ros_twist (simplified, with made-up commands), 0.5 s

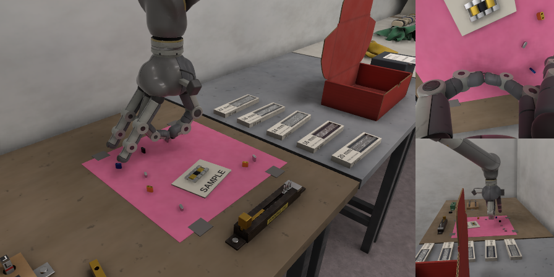R 730 133 42, 2 5 -100, 37 93 6, 0, tips 0 -13 158, 30 109 169, 0 8 160, -30 109 169. Base. Camera 316 577 379, 50 -71 -49, -82 -58 0

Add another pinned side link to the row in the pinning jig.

twist: {linear: {x: 0.000, y: 0.000, z: 0.007}, angular: {x: 0.00, y: 0.00, z: 0.00}}
gripper: {position: 0.000}
thumb: {thumb_x: 0.000, thumb_y: 0.000, thumb_z: 0.000}
index: {index_x: 0.000, index_y: -0.005, index_z: 0.001}
middle: {middle_x: 0.000, middle_y: 0.000, middle_z: 0.000}
ring: {ring_x: 0.000, ring_y: -0.012, ring_z: 0.006}
cmd_vel: {linear: {x: 0.000, y: 0.000}, angular: {z: 0.000}}
